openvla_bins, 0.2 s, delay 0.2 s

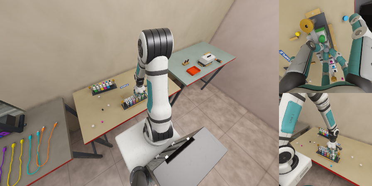R 1 18 918, 0 58 82, -65 62 -44, 15, tips 0 -13 145, 89 -29 144, 11 14 146, -9 14 146, -99 -33 140. Base. Camera 861, 0 -58 -82

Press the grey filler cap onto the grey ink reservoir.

128 126 125 128 128 128 74 128 121 129 133 126 124 129 131 128 126 131 128 123 127 124 128 128 128
